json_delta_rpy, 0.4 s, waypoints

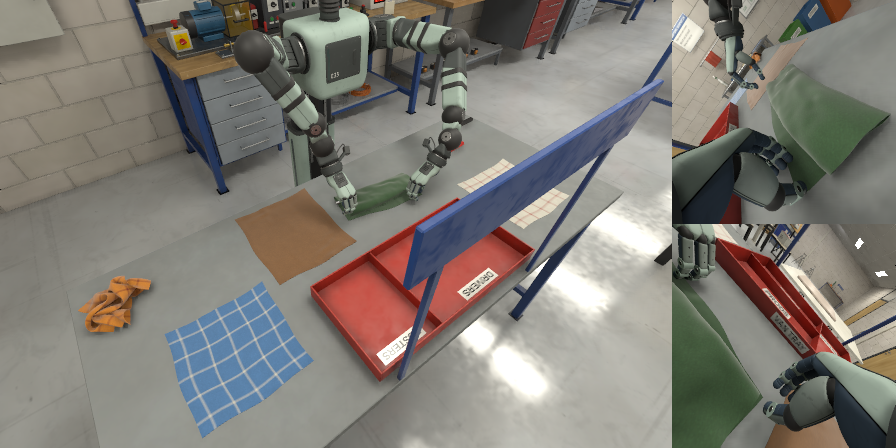R 468 -237 51, 0 5 -100, 100 -1 0, 18, tips 13 24 104, 18 54 106, 3 54 105, -10 55 102. L 521 14 13, 0 -1 -100, -2 100 -1, 26, tips 13 -20 104, 17 -59 105, 4 -59 105, -10 -59 102. Base. Camera 1077 -709 770, -57 40 -72, 59 81 -1

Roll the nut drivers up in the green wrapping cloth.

{"right": {"position": {"x": 0.4, "y": 0.0, "z": -0.4}, "thumb": {"thumb_x": 0.1, "thumb_y": -0.6, "thumb_z": 0.1}, "index": {"index_x": 0.0, "index_y": -0.5, "index_z": -0.7}, "middle": {"middle_x": 0.0, "middle_y": 0.5, "middle_z": -0.3}, "ring": {"ring_x": 0.0, "ring_y": 0.2, "ring_z": -0.3}}, "left": {"position": {"x": 0.0, "y": 0.6, "z": -2.8}, "rotation": {"roll": 0.0, "pitch": 0.1, "yaw": 0.0}, "grip": 0.22, "thumb": {"thumb_x": 0.0, "thumb_y": -3.8, "thumb_z": 0.0}, "index": {"index_x": 0.0, "index_y": 4.2, "index_z": -0.1}, "middle": {"middle_x": 0.0, "middle_y": 5.0, "middle_z": 0.0}, "ring": {"ring_x": 0.0, "ring_y": 5.0, "ring_z": 0.0}}}
